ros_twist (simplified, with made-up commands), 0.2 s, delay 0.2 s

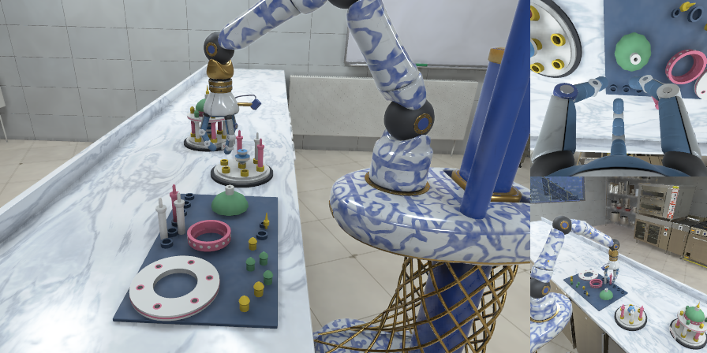R 517 -69 180, -1 -1 -100, 45 89 -1, 35, tips 0 -26 147, 22 13 147, -22 12 147. Base. Camera 389 849 509, 1 -91 -41, -100 -2 2

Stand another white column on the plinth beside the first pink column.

twist: {linear: {x: 0.100, y: 0.206, z: -0.013}, angular: {x: -0.03, y: -0.01, z: -0.34}}
gripper: {position: 0.035}
thumb: {thumb_x: 0.000, thumb_y: 0.000, thumb_z: 0.000}
index: {index_x: 0.000, index_y: 0.000, index_z: 0.000}
middle: {middle_x: 0.000, middle_y: 0.000, middle_z: 0.000}
cmd_vel: {linear: {x: 0.000, y: 0.000}, angular: {z: 0.00}}
